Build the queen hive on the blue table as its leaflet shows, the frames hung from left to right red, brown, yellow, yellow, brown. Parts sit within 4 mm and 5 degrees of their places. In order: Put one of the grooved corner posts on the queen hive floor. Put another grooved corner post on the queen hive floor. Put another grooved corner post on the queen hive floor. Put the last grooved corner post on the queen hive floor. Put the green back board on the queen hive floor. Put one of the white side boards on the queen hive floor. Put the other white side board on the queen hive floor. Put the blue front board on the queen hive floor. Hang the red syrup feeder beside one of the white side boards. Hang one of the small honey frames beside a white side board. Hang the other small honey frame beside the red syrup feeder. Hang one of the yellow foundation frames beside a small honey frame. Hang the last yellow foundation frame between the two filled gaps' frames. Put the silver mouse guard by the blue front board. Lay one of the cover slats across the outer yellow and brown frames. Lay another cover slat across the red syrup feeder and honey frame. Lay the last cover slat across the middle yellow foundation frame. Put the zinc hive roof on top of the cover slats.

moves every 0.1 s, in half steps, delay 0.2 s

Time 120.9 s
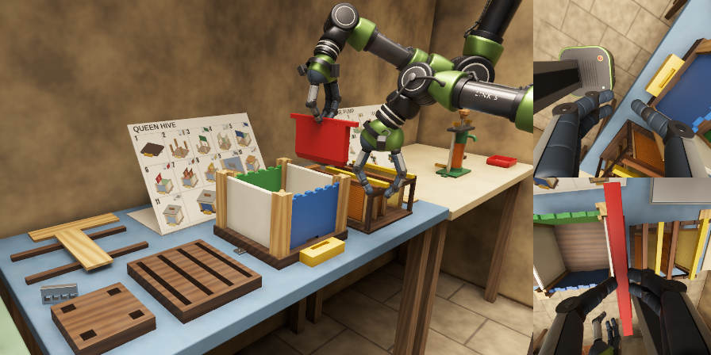C517 R535539507508600506572490569011t500486644i512514646m488514646e622510511 L566571461504600494407506537024t500521645i512480647m488480647e636515393

R398500410
R400500410502500504500
R406502415
R415508424502502504500
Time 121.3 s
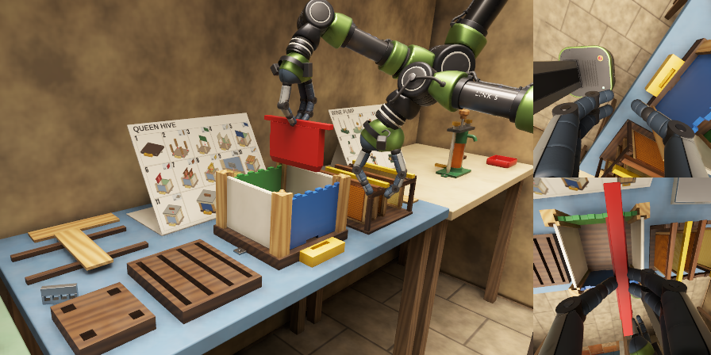C517 R515539491508599506572490568011t500486644i512514646m488514646e607502505 L566571461504600494407506537024t500521645i512480647m488480647e636515393

R435528444
R459552464
R482578482
R495596493
